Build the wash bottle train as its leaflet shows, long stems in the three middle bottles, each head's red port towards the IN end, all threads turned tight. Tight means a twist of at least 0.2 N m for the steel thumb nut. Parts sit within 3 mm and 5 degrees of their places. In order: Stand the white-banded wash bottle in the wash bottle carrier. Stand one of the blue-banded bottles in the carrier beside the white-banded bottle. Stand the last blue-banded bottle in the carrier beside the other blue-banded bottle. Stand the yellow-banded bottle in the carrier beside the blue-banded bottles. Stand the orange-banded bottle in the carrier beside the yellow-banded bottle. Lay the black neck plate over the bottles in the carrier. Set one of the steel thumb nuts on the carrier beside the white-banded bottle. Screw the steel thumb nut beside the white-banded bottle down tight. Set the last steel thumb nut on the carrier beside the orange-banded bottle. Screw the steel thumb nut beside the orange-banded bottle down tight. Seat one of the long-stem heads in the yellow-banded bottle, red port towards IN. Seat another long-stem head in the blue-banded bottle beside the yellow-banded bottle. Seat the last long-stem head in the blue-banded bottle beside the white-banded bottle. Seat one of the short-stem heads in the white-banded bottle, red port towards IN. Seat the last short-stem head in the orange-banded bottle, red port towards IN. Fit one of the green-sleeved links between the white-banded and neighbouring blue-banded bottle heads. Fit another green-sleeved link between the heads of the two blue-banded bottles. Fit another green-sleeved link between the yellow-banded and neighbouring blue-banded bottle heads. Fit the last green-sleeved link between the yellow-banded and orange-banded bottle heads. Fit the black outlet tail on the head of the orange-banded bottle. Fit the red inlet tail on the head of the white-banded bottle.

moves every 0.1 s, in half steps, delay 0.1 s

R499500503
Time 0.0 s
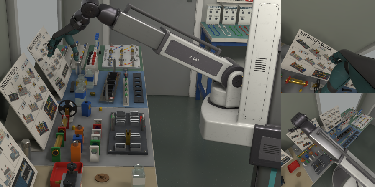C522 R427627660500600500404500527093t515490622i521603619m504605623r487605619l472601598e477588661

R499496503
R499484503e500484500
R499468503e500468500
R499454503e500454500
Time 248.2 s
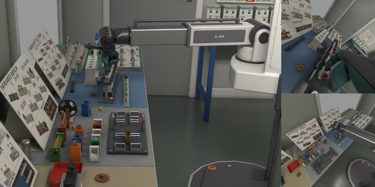C522 R465673753503600499505501600036t515520622i524569623m506573623r492529566l482531558e490624730

Rt500498500m500503500r499502505l500500504
Rt500501500r499501506l500501508
Rr499502505l500501505
Rr500501503l500502504
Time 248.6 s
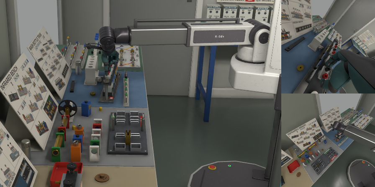C522 R465673753503600499505501600045t515517622i524577623m507577623r492531571l482531563e490624730

R499488503r500501503l500501502
R499472503l500501502
R497460514500494496500
R494456528501484490500r500500501l500500502
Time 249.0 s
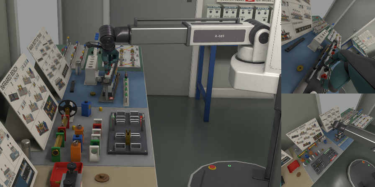C522 R465671753503600499505501600044t515518622i524577623m507577623r491532576l482532567e490621731

R490468540501468483500r500500501
R489484545501454476500
R488496551502446470500r500500501l501500501
R489502553501444468500l501500501
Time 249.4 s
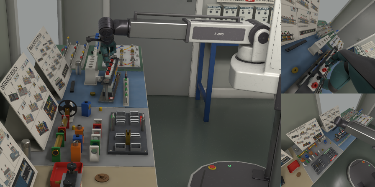C522 R463664760515599501484501599044t515518622i524577623m507577623r491532577l481532569e489616737

R489506550501442468500l501500501
R489506550502442470500l500500501
R489506550502442470500
R489506550502442470500
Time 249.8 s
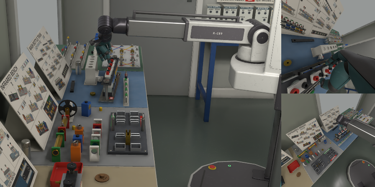C522 R462665771534593513446508584044t515518622i524577623m507577623r491532578l482532570e487616746

R491506549502442470500
R491506549502442470500
R491506549502442470500
R491506549502442470500
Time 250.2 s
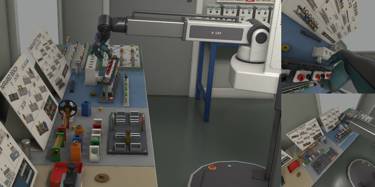C522 R460665781545584531420522555044t515518622i524577623m507577623r491532578l482532570e486617755

R494506549502444470500
R494506549501444468500
R494506549503442467500
R494508549502442470500
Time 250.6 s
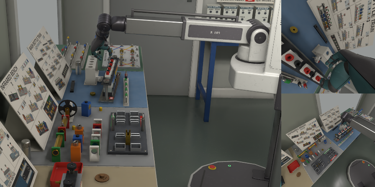C522 R458666792546572552411542520044t515518622i524577623m507577623r491532578l482532570e485618764

R497508550502442470500
R497506550501442468500
R497504550502444470500
R495506548502446470500
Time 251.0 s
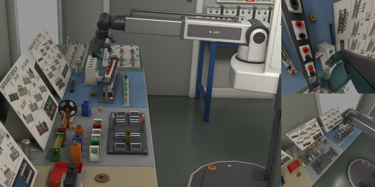C522 R457668803535562570422561485044t515518622i524577623m507577623r491532578l482532570e484619773

R498506542503454475500
R498504530501466483500
R500500519501480490500
hold
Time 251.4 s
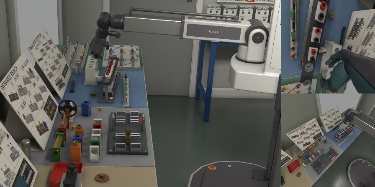C522 R456668811520556580443573463044t515518622i524577623m507577623r491532578l482532570e484620780

R499500503
hold
Rm500499499
Rt506503501i500505500m500501500
Rt531519498i501518498m500512501r499503509l500501502
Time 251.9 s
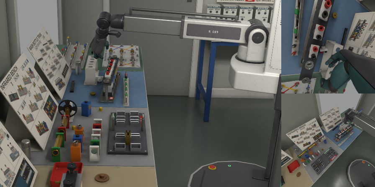C522 R456668812518555581446575461044t515518622i524577623m507577623r491532578l482532570e484620781

Rt549539486i502544486m500535499r496527533l497508516
Rt546558469i502551477m499556487r492575536l486541532
Rt518565457i501542474m498554478r492599509l479571521
Rt494552462m498540474r496578489l482575498
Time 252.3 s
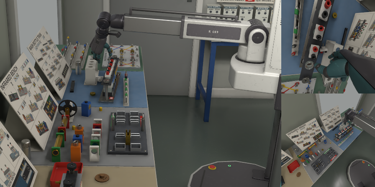C522 R456668812518555581446575461046t564552611i526616613m507610623r488557611l479542588e484620781

Rt485530478i500510490m499513490l488548483
R498504501t489511494i501503497r500511491l496520485
Rt495497507i502496504m502482512r500496503l498506494
Rt492488514i502483515m502428515r502454519l502482512
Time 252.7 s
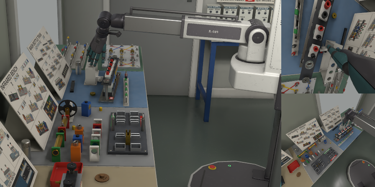C522 R456668812518556581445574461022t559602575i526638595m503641606r483635600l460615586e484619781

Rt484482516i501479517m502400489r506407501l512441515
Rt476481512m501412461r508404472l520418489
Rt483488506i502490506m501453457r505436454l517434469
Rt490494502i501491505r502476465l512467464
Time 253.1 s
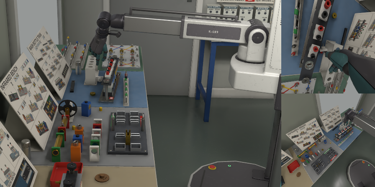C522 R456668812518556581446574461000t543586593i528619611m505545604r489550608l468562601e484620781

Rt498498500m500496491l506492481
Rt499498500m500498493r500498492l503498493
R499496503499506498500r500500495l501500497
R498492501497516499500r500500497l501500498
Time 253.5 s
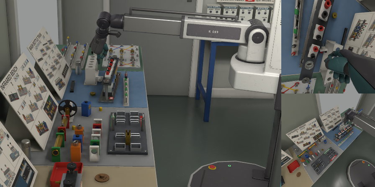C522 R456668812518555581446575461000t533580594i529611616m505529578r491526572l481529566e483620781

R498488501498526501500r500500498
R500484500498532501500m500500499
R502484496497538499500
R506488494496542500500
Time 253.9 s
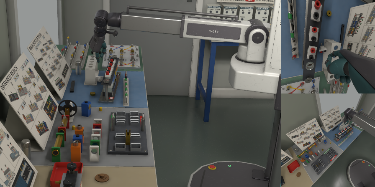C522 R456666812531557576440574470000t533578594i529610616m505529574r492526569l481529564e479618782

R508490490496550500500
R514488489496558500500
R516488487494564502500
R516490487494566502500
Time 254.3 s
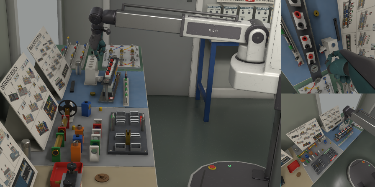C522 R459664809556559558432573491000t533578594i529610616m505529574r492526569l481529564e473615782

R517490486493566500500
R518490488494564499500
R518490488496564500500
R520490490494564502500
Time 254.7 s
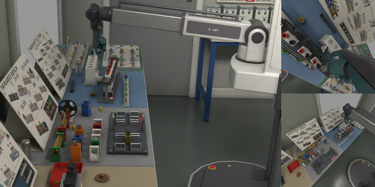C522 R464662805575561524434573520000t533578594i529610616m505529574r492526569l481529564e469612787

R516492492496554500500
R511494495497538499500
R506496498497522499500
hold
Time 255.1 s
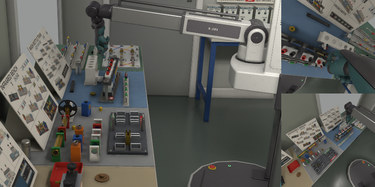C522 R467660801578562492446573541000t533578594i529610616m505529574r492526569l481529564e469610793

R500498500500502500500
R500500500
hold
Rt502501500i500502499m500500502
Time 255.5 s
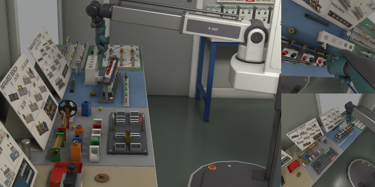C522 R467660801578562489447574543000t533578594i529610616m505529574r492526569l481529564e469610793

Rt511506498i500511494m500507520r500501503l501500502
Rt519513494i499517489m499547548r497525539l497508521
Rt520519487i498525480m499601535r492575548l487538538
Rt514520481i498518484m499610503r492608519l480576525
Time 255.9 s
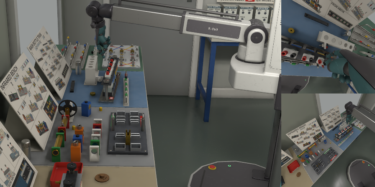C522 R467660801578562489447574543000t543583594i528620611m505537597r491528579l481529569e469610793

Rt505514484m500574482r494588492l482579501
Rt499508490i500505494l490553485
Rt497502498m500509491r500512490l498524483
Rt498500501m500506493r500507494l500509491
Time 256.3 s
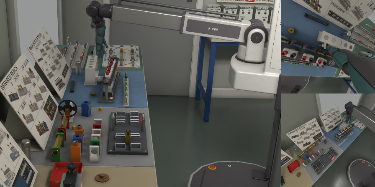C522 R467660801578562489447574543023t557603575i527638595m504643604r483633601l460611591e469610793

R503506505497498502500m500505495l500505494
R508516509490496507500t501500500r499505495
R514528515487494509500t501501499m500501499
R516534518483492511500r500502497
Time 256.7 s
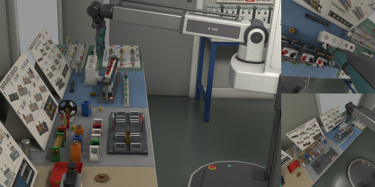C522 R468662802576563488445574540026t555603576i527640592m504649597r483640595l460620581e471611795

R514536517483492511500r500500499
R513536516485492510500
R509536513488494508500
R505534511492496505500
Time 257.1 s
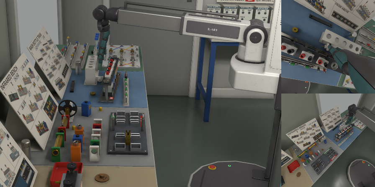C522 R471669805573567485438573528026t556604575i527640592m504649597r482641593l460620581e477617802

R501534509493496504500
R500534507493496504500
R498532508495498503500
R499530506495498503500
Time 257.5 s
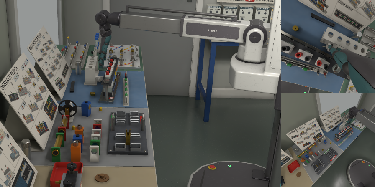C522 R471677806571569483435572521026t556604575i527640592m504649597r482641593l460620581e479623806

R499522506
hold
hold
hold
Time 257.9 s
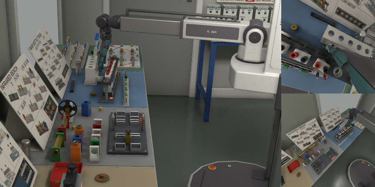C522 R471681807570569483433572519026t556604575i527640592m504649597r482641593l460620581e480627807

R498504494500492500500
R495508489500484500500
R494512487503480501500
R494514487503480501500
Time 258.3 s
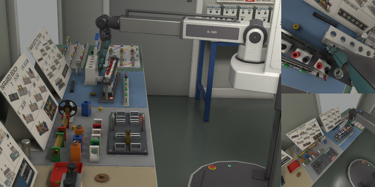C522 R471682806571569487432572515026t556604575i527640592m504649597r482641593l460620581e479627806

R497514488503486501500
R498512494500494500500
R501510497
R500510500
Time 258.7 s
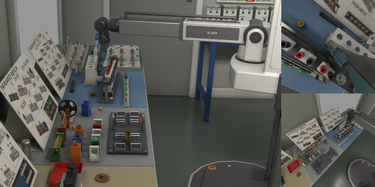C522 R470685804572570495431572510026t556604575i527640592m504649597r482641593l460620581e478630801

R500506500
hold
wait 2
R500502500
hold
